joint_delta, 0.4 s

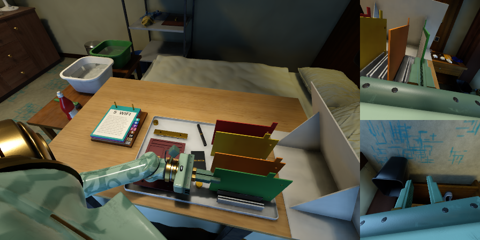R joints -21 18 -15 47 129 28 -72, 23 -443 455, 10 -41 -91, 79 59 -18, 30. L joints -8 35 -21 112 136 -38 86, 374 104 880, 48 -88 0, -88 -48 0, 2. Torso joints 323. Base. Head 39 46. Camera 134 50 1360, 54 44 -72, 63 -78 0

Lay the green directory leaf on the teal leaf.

L490550511571485546538498 B500500500 E499500
